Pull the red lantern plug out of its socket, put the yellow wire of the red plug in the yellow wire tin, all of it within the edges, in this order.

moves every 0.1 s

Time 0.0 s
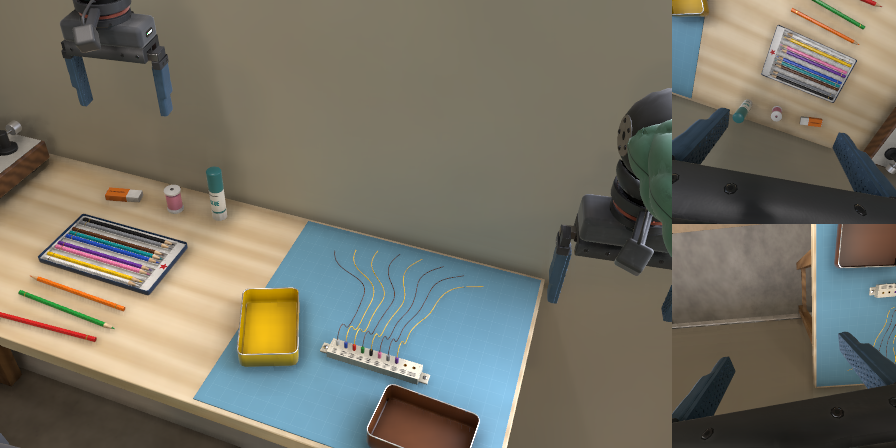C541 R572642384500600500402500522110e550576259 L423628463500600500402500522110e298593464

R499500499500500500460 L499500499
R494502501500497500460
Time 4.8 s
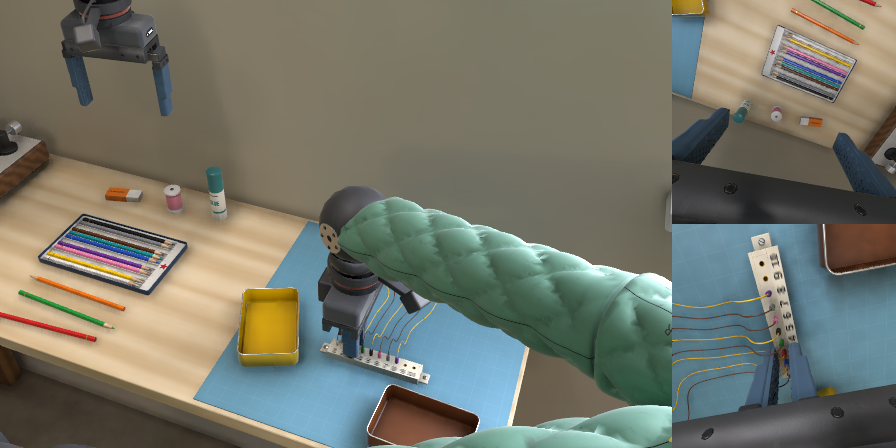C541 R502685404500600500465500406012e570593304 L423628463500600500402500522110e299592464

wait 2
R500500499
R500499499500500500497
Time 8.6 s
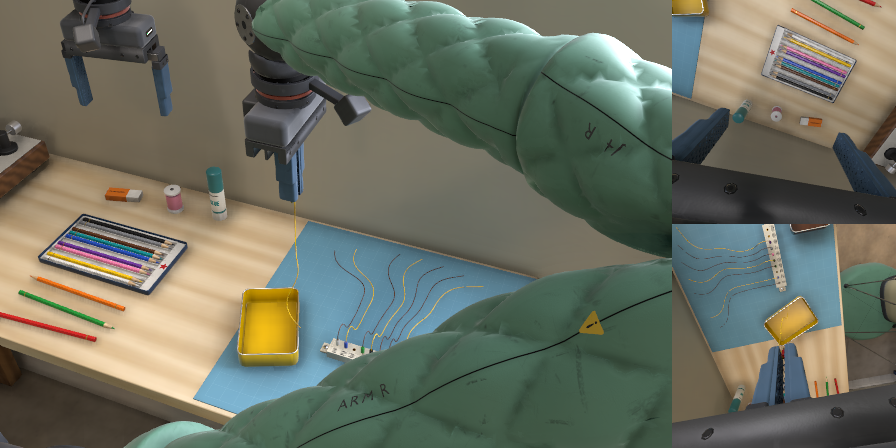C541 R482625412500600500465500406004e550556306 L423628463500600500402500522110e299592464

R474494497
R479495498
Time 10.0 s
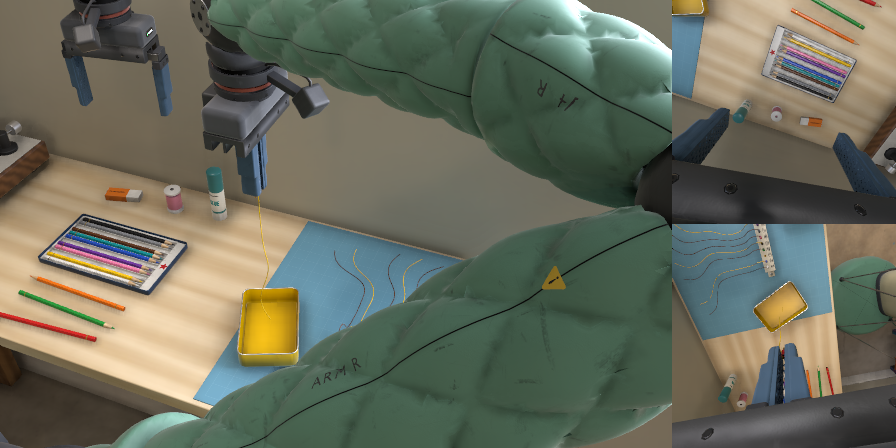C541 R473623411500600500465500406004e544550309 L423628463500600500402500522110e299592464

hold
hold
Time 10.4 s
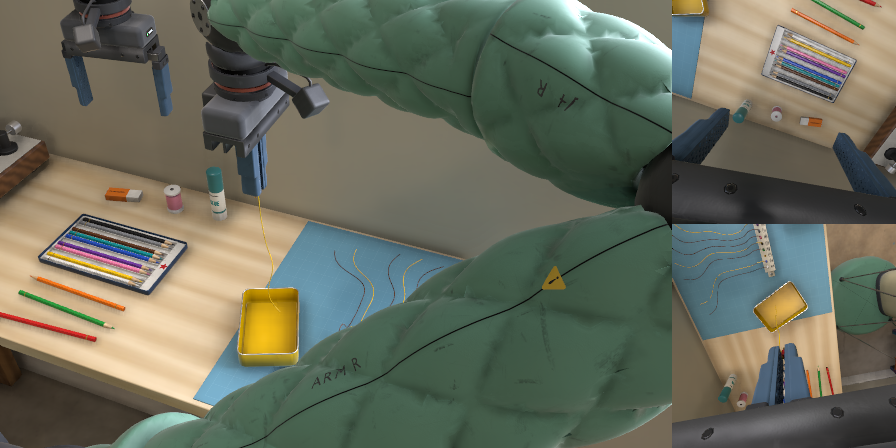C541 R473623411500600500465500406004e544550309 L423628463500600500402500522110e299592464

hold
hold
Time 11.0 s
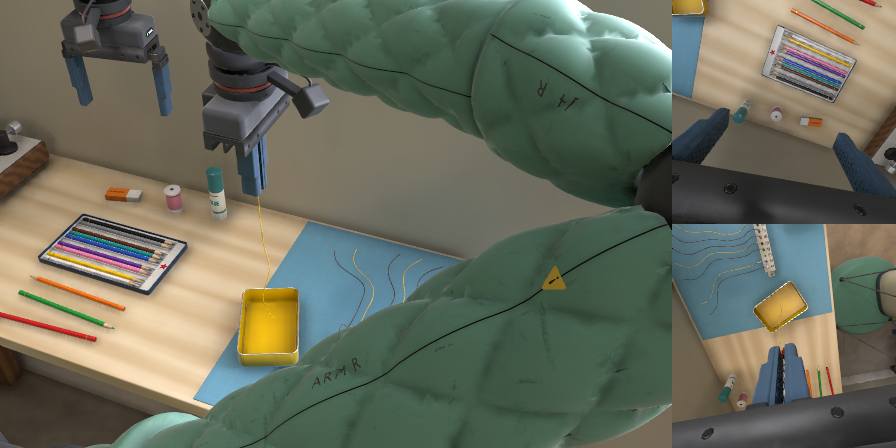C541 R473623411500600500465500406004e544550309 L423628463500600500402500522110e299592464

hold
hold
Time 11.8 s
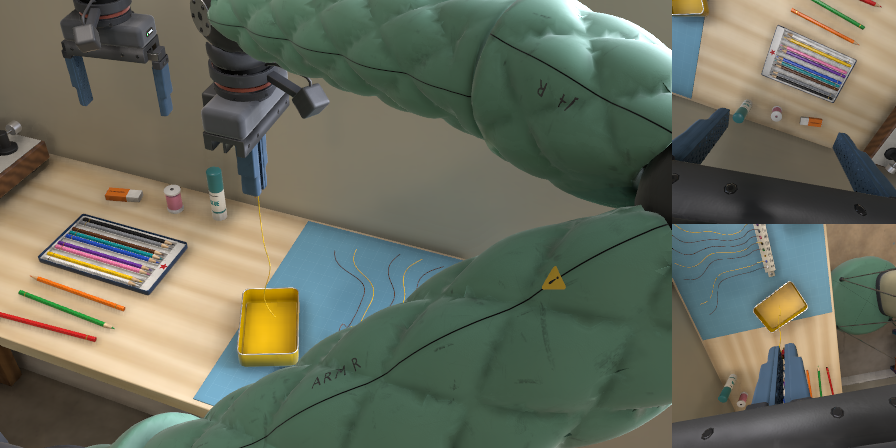C541 R473623411500600500465500406004e544550309 L423628463500600500402500522110e299592464

hold
hold
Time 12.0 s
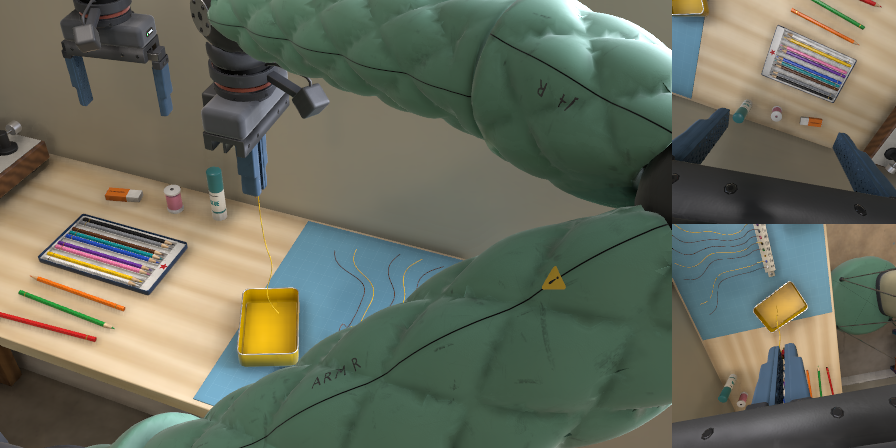C541 R473623411500600500465500406004e544550309 L423628463500600500402500522110e299592464

R498501498
R498505493
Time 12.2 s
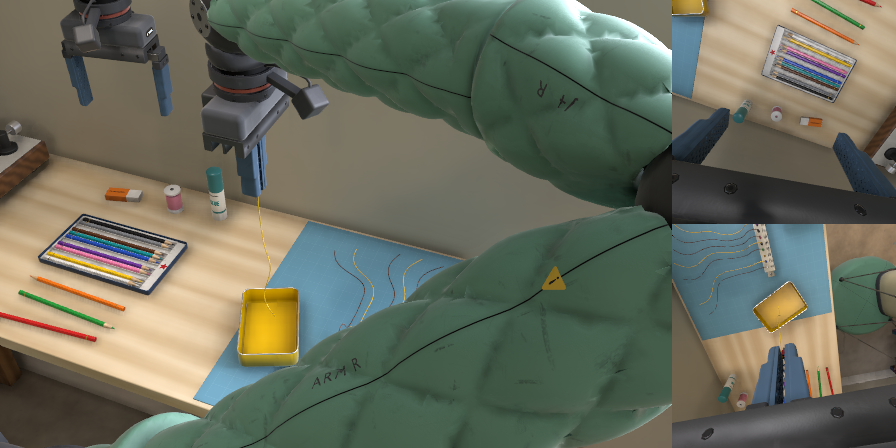C541 R473624411500600500465500406004e544550309 L423628463500600500402500522110e299592464

R498510487
R498517480
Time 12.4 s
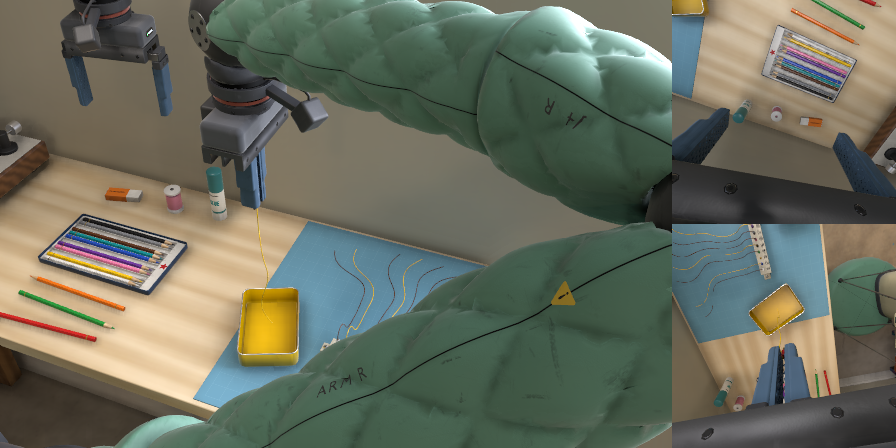C541 R473626407500600500465500406004e546551307 L423628463500600500402500522110e299592464

R497521477
R498522487
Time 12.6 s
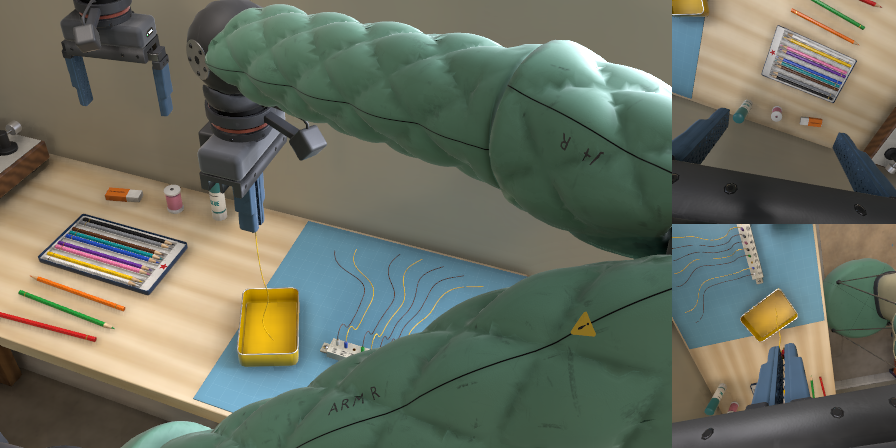C541 R473631403500600500465500406004e548554304 L423628463500600500402500522110e299592464

R500520504
R502519524
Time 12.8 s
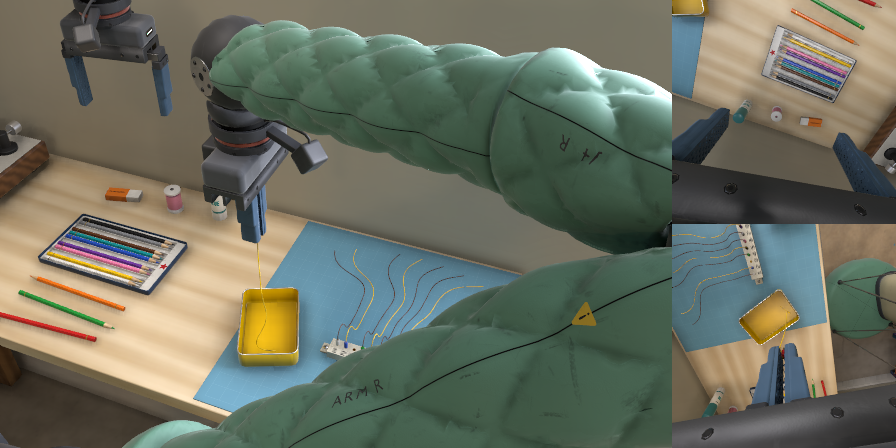C541 R473636405500600500465500406004e548555306 L423628463500600500402500522110e299592464

R504518540 L498501500
R503521544
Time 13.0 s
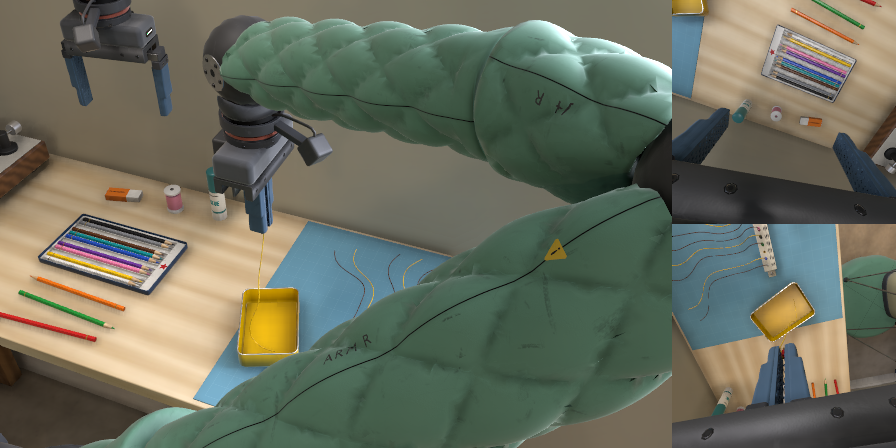C541 R474640415500600499465499406004e547552315 L423628464500600500402500522110e299592464

R502525542
R500530538
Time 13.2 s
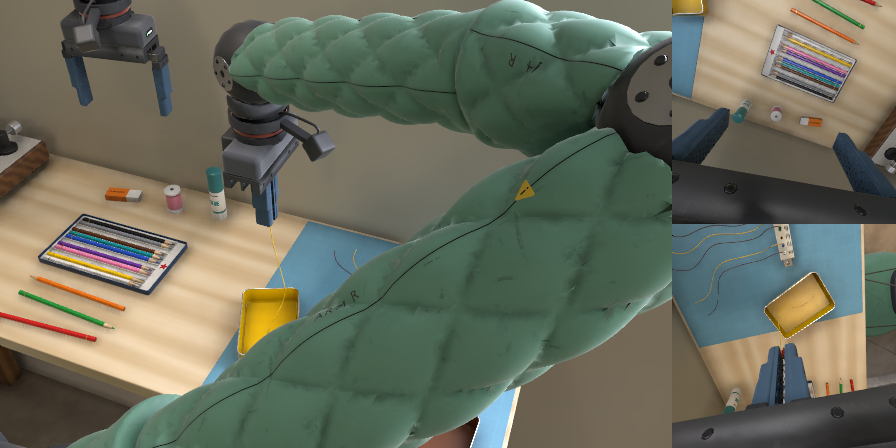C541 R475646424500600499465499406004e545551325 L423628464500600500402500522110e299592464

R498533534
R497533522e500510539 L499500499
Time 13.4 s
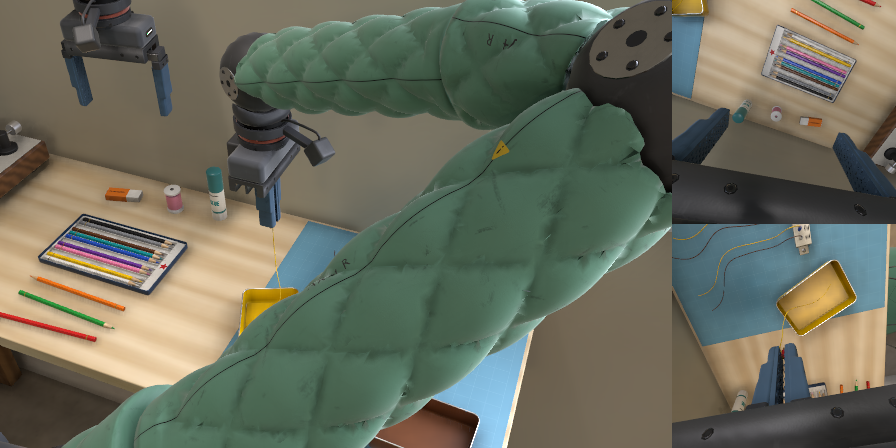C541 R474653431500600499465499406004e543551334 L423628463500600500402500522110e299592464

R498529507e511520524
R499522487e515519504
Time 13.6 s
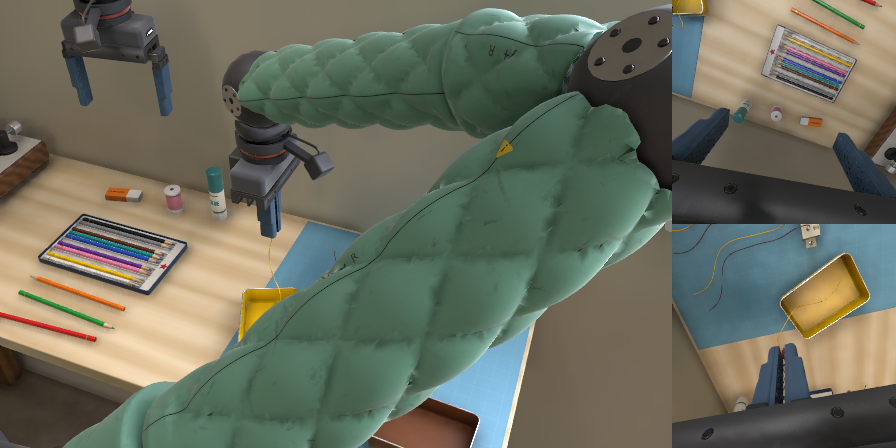C541 R474659431500600499465499406004e545555339 L423628464500600500402500522110e299592464

R499516472e512512490 L499500498
R498514465e511509484
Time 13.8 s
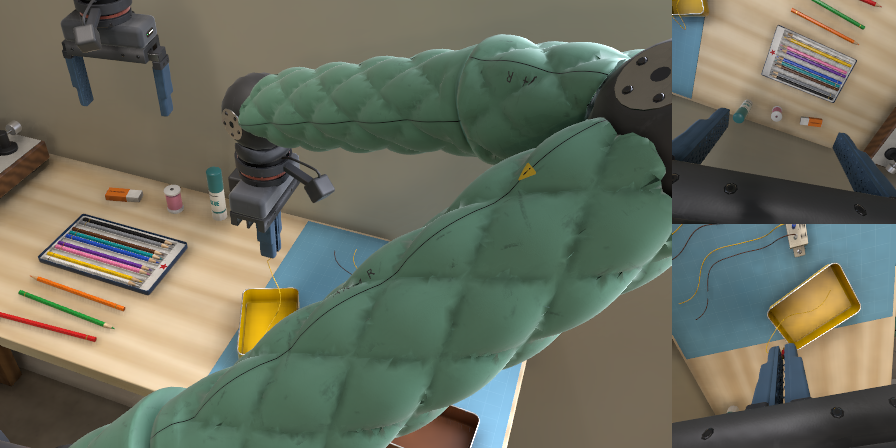C541 R474662424500600500465500406004e548557336 L423628463500600500402500522110e299592464

R498515466e509509486
R499517468497500500500e508509491
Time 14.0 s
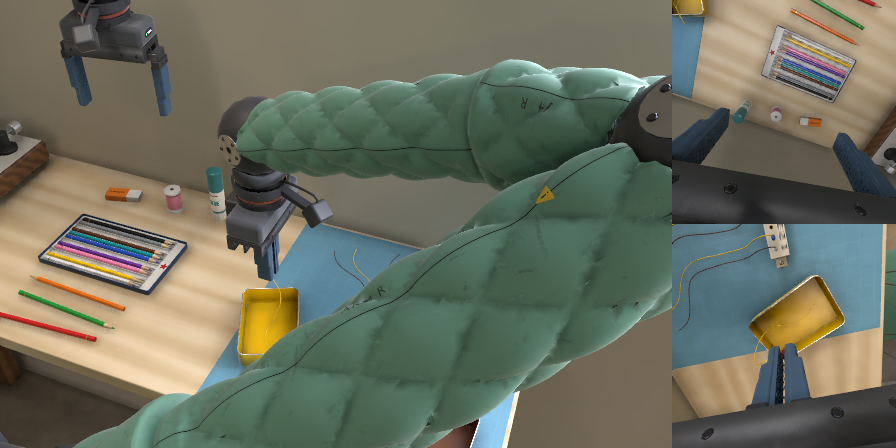C541 R474665417500600500465500406004e550559332 L423628463500600500402500522110e298592464

R500519469494500499500e506508497
R500521469492500499500e504507503
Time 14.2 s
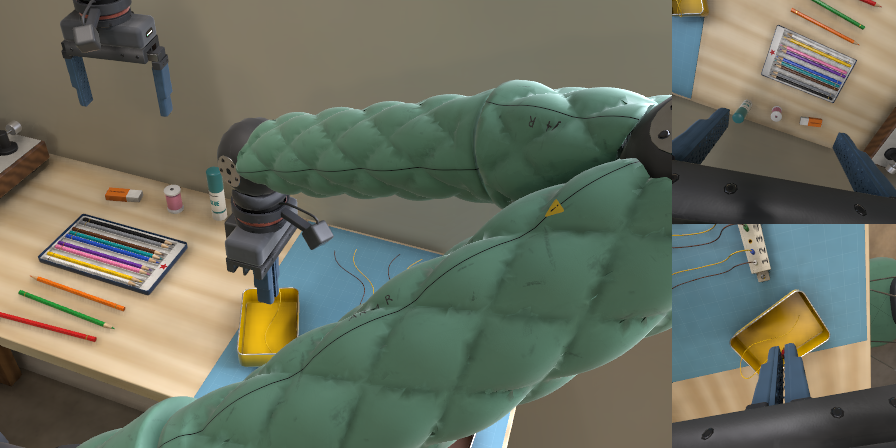C541 R474670410500600495465495406004e552561330 L423628463500600500402500522110e299592464

R500521472490500500500e502504509
R500522479488500500500e498502520 L498500499
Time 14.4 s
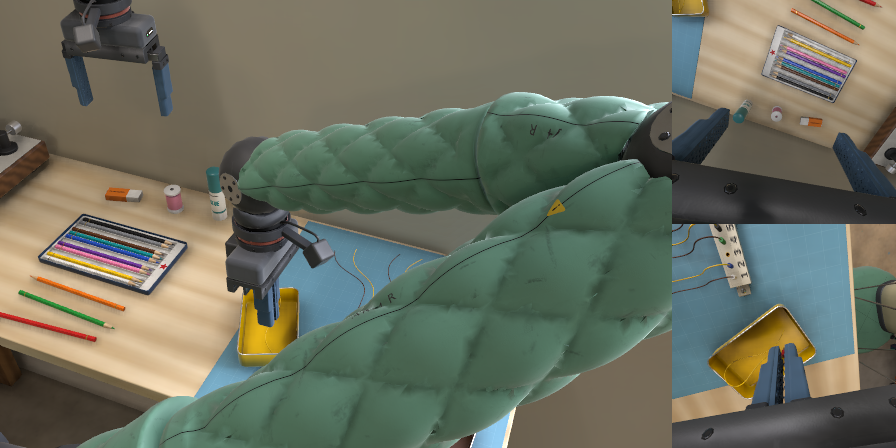C541 R474674405500599487465488407004e552562331 L423628463500600500402500522110e299592464

R499521487488500499500e495501529
R499520497488500499500
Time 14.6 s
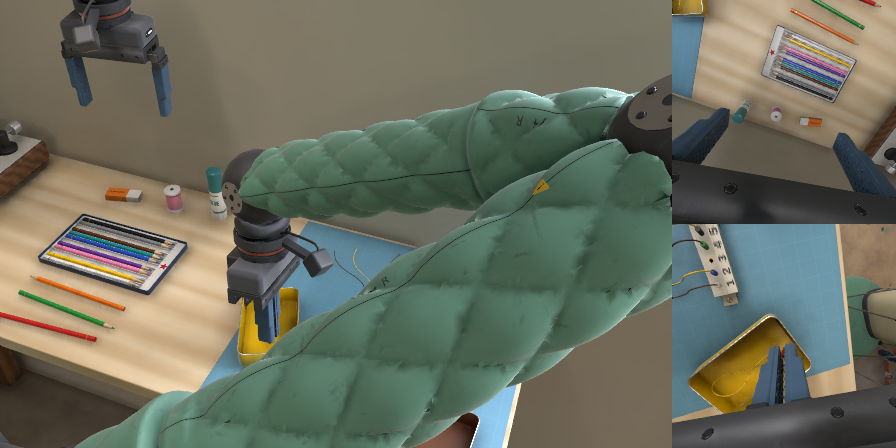C541 R474679403501597478465479409004e552562337 L423628463500600500402500522110e299592464

R499518505489500499500
R499515507491500500500
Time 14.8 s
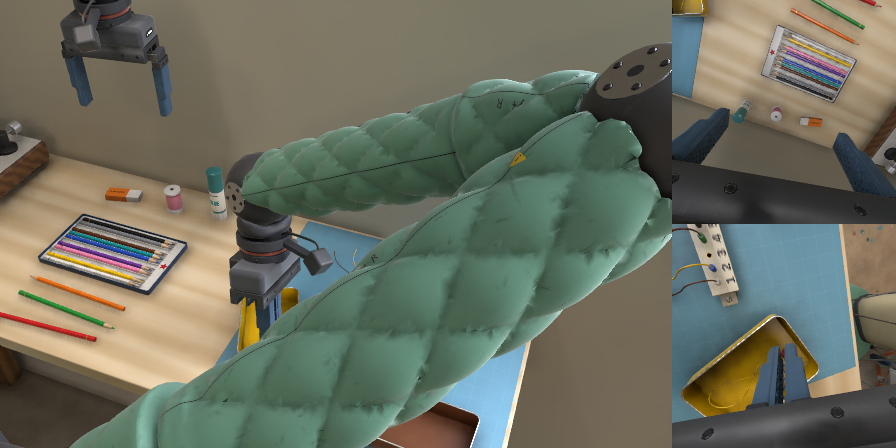C541 R474683404501595470465472411004e549562345 L423628464500600500402500522110e299592464

R498510505494500500500
R499505502497500500500
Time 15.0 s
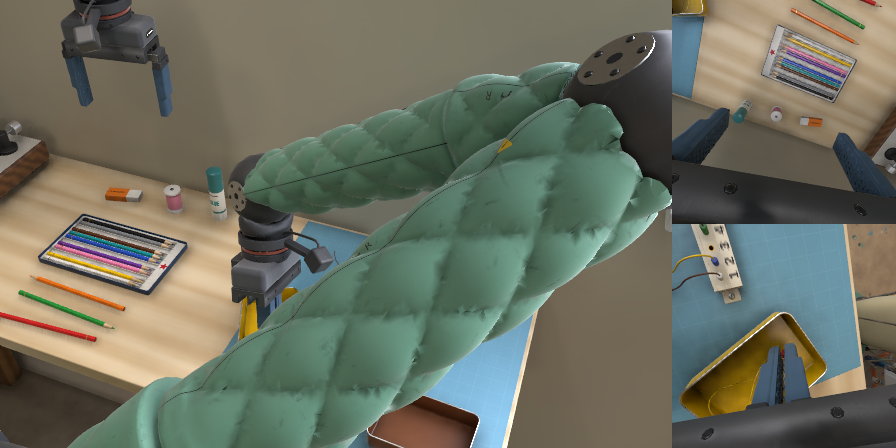C541 R474685405501594466465468412004e548563350 L423628463500600500402500522110e299592464

hold
L499500499
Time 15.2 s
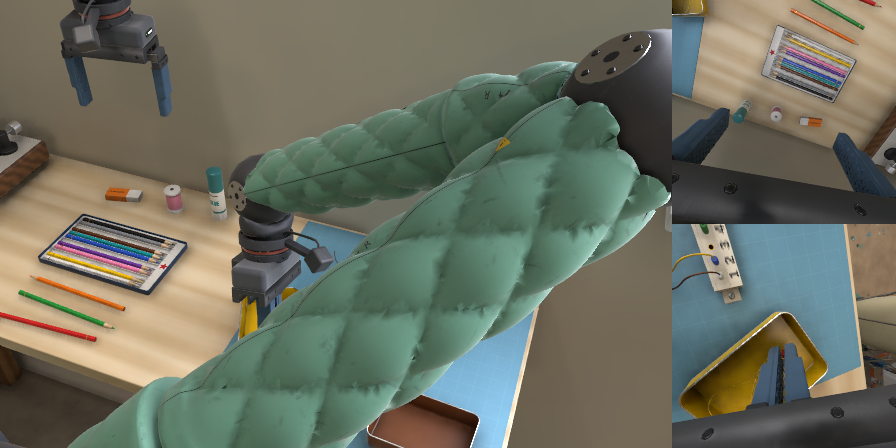C541 R474685405501594466465468412004e548563351 L423628463500600500402500522110e299592464

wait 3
R499500499
R499500499500500500510
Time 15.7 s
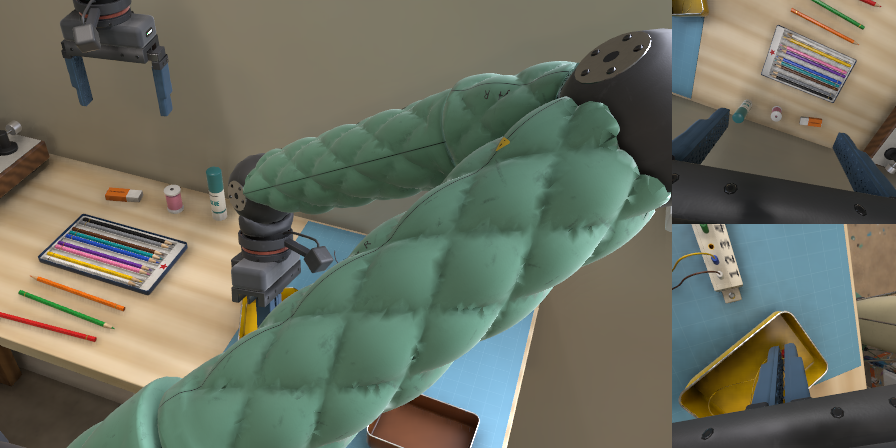C541 R474685405501594466465468412004e548563351 L423628463500600500402500522110e299592464

hold
hold
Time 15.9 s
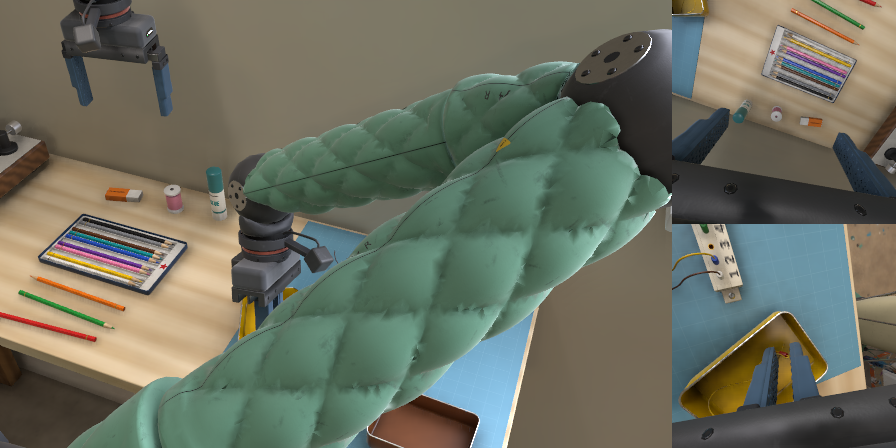C541 R474685405501594466465468412014e548563351 L423628463500600500402500522110e299592464

hold
R499496501
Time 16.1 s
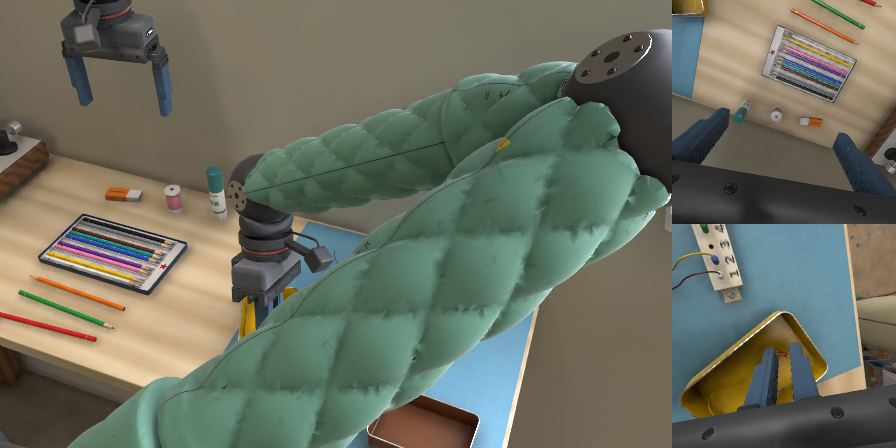C541 R474685405501594465465468412014e548563351 L423628463500600500402500522110e299592464

R499488504
R499479507502500499500
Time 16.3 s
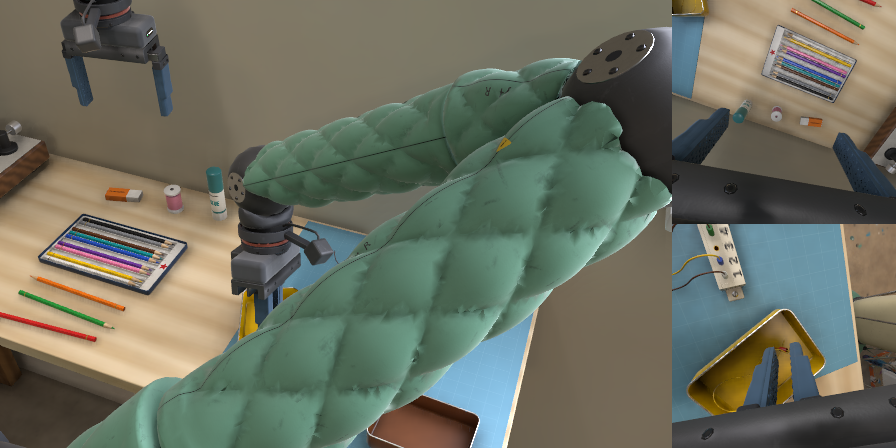C541 R474681407501594466465468412014e548563350 L423628463500600500402500522110e299592464

R498470509505500499500
R497466509509499500500
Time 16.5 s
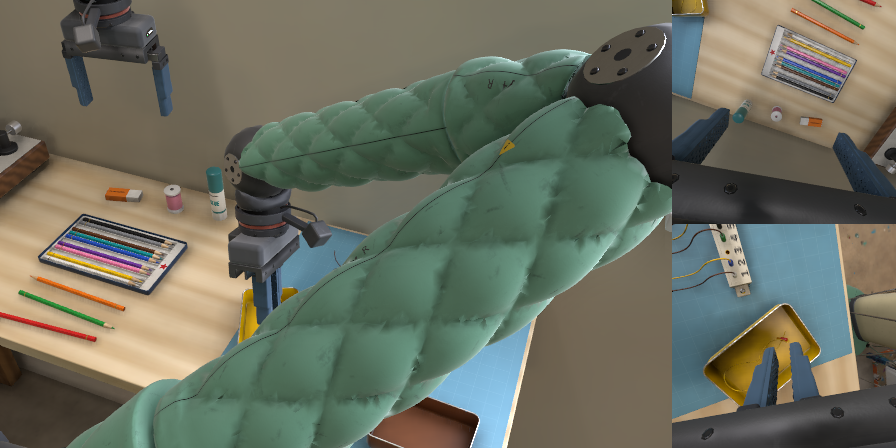C541 R474674409501596471465473410014e547560346 L423628463500600500402500522110e299592464

R497465509513499501500
R498465508514499501536
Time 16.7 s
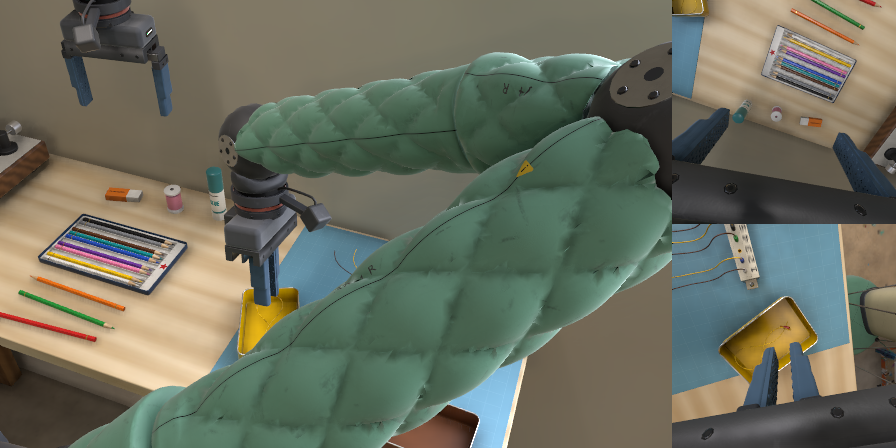C541 R474666411501598481466482408014e549559338 L423628463500600500402500522110e299592464

R497465509515499500500
R497470508514499500500
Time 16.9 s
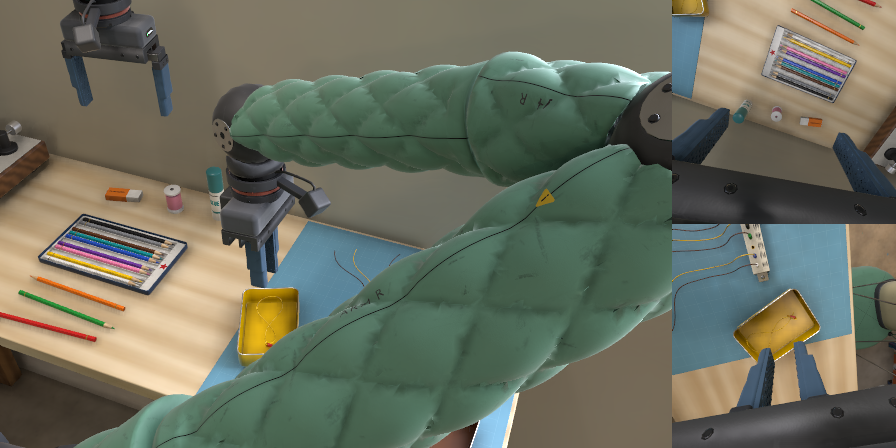C541 R473658413501600492466493406033e550558331 L423628463500600500402500522110e299592464

R497477506511500500500
R498487503506500500500
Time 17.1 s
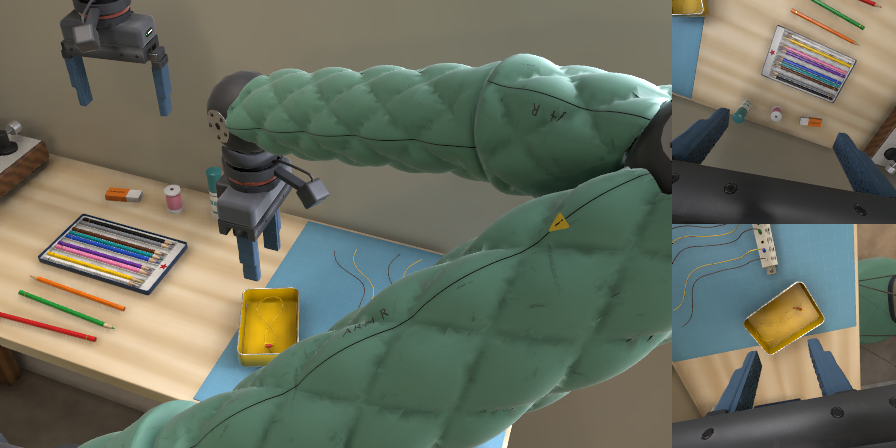C541 R473654414501600499466499406050e550558326 L423628463500600500402500522110e299592464

R499494501
R499499500
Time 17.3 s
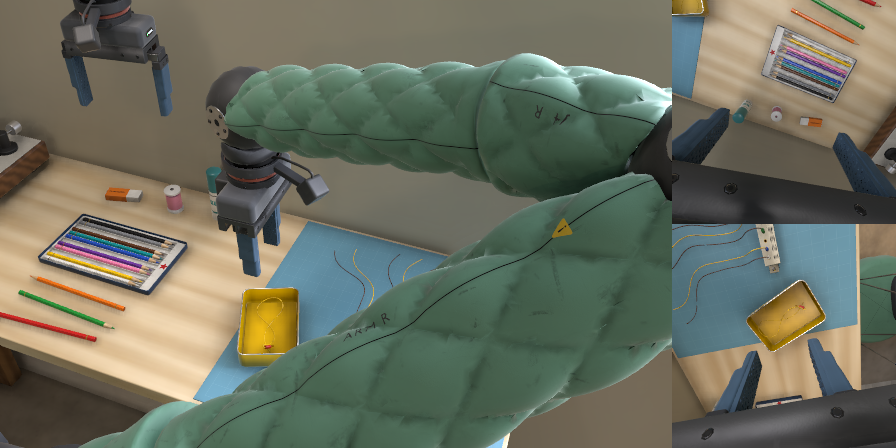C541 R473653415501600500467500406050e551558324 L423628463500600500402500522110e299592464

hold
hold
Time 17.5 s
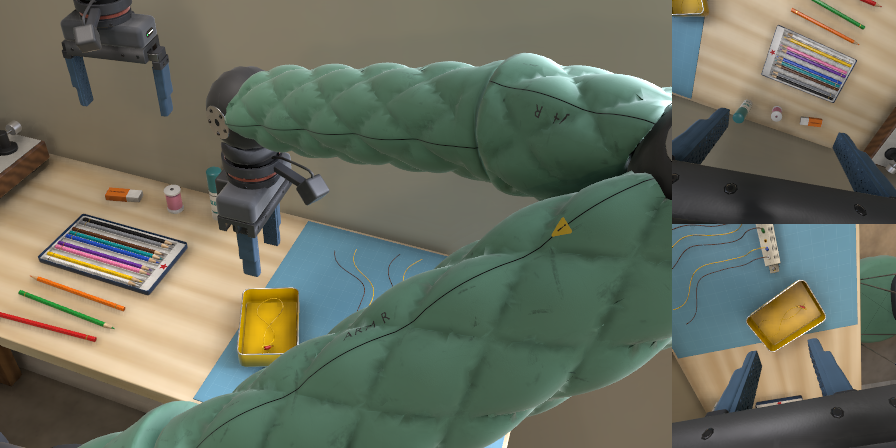C541 R473653415501600500467500406050e551558324 L423628463500600500402500522110e299592464

hold
hold
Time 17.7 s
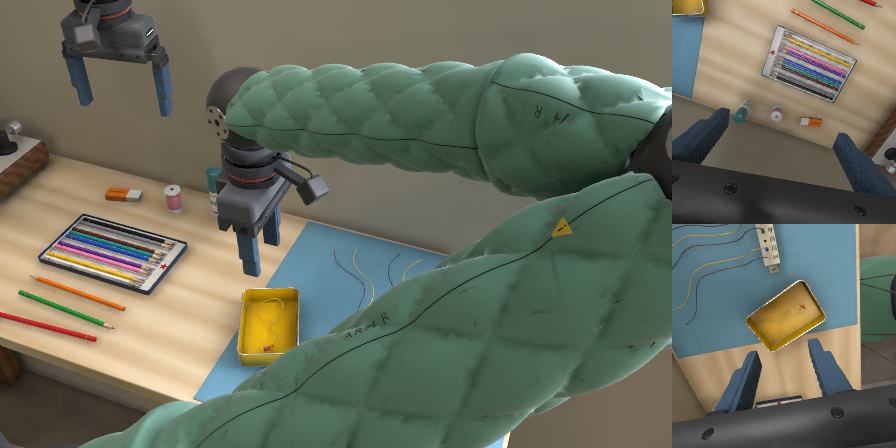C541 R473653414501600500467500406050e551558324 L423628463500600500402500522110e299592464

hold
hold
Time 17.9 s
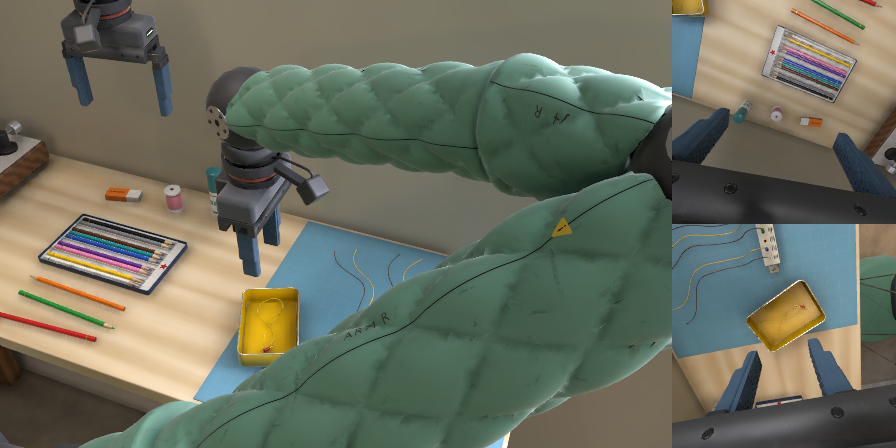C541 R473653414501600500467500406050e551558324 L423628463500600500402500522110e299592464

hold
hold
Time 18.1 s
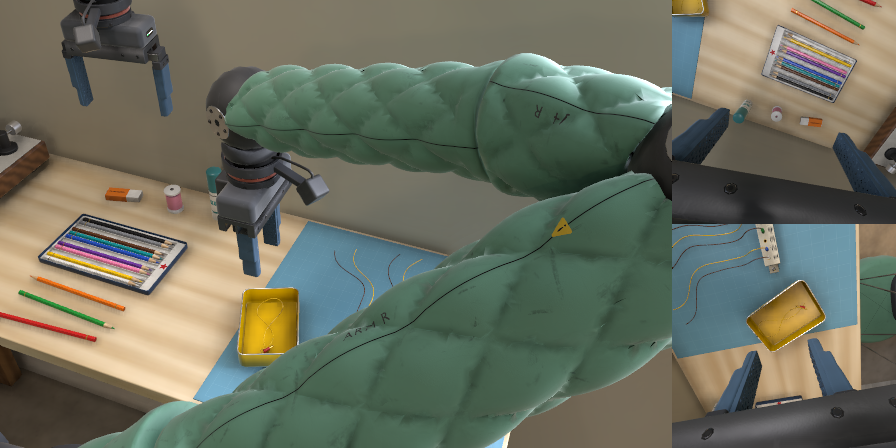C541 R473653414501600500467500406050e551558324 L423628463500600500402500522110e299592464

hold
hold
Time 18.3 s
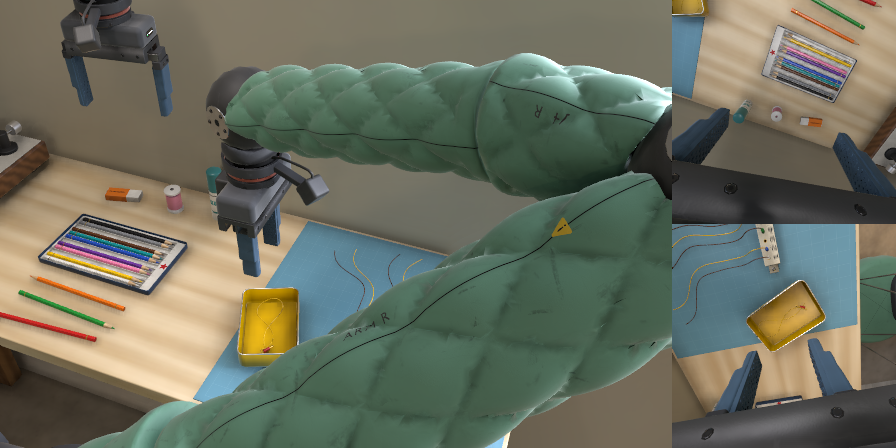C541 R473653414501600500467500406050e551558324 L423628463500600500402500522110e299592464

hold
hold
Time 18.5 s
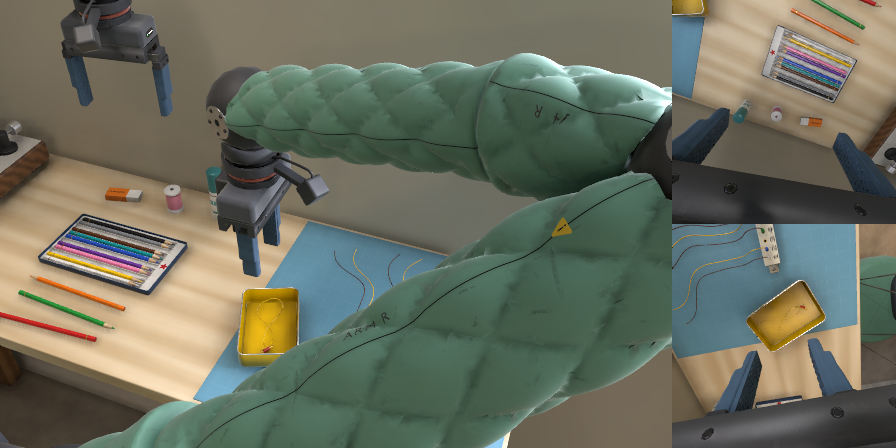C541 R473653414501600500467500406050e551558324 L423628463500600500402500522110e299592464

hold
hold
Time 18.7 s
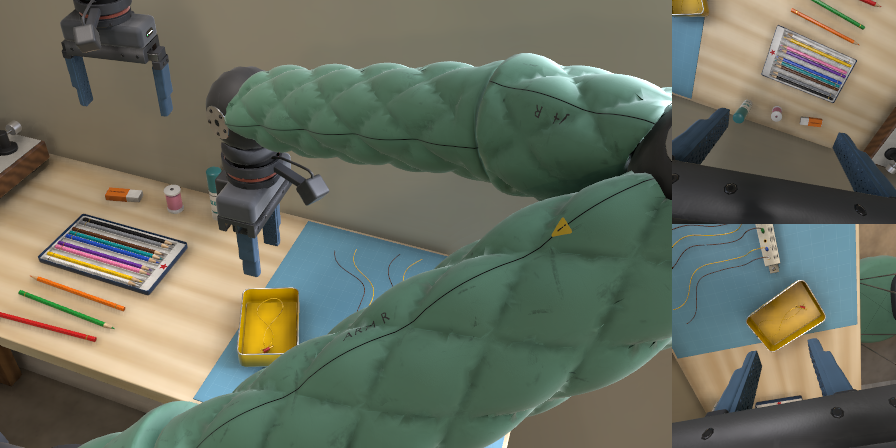C541 R473654414501600500467500406050e551558324 L423628463500600500402500522110e299592464

hold
hold
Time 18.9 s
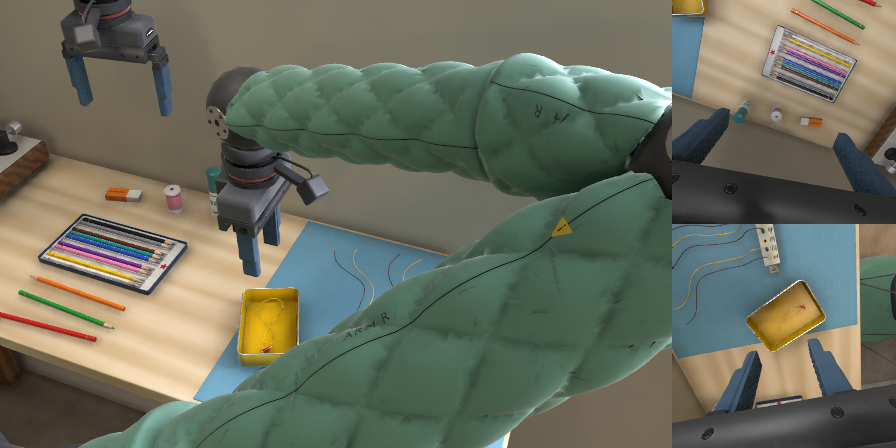C541 R473654414501600500467500406050e551558324 L423628463500600500402500522110e299592464

hold
hold
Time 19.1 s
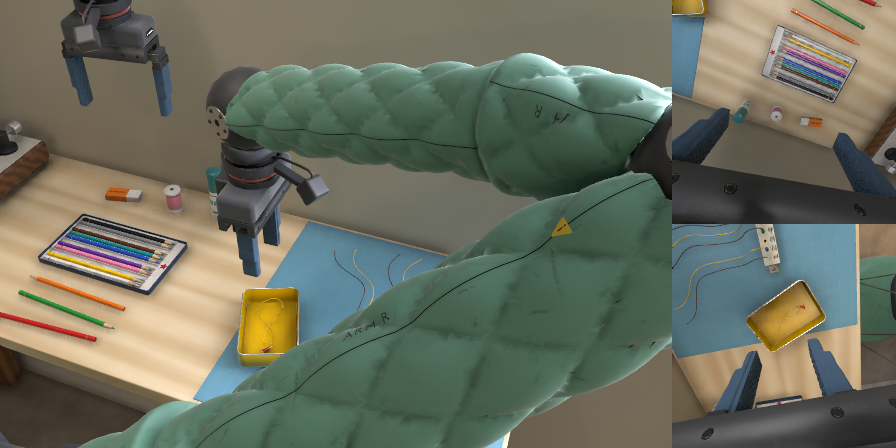C541 R473653414501600500467500406050e551558324 L423628463500600500402500522110e299592464

hold
hold
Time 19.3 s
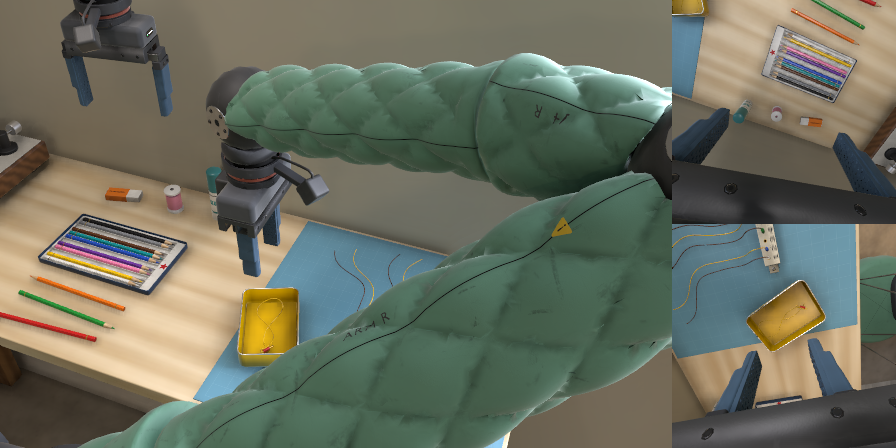C541 R473653414501600500467500406050e551558324 L423628463500600500402500522110e299592464

done
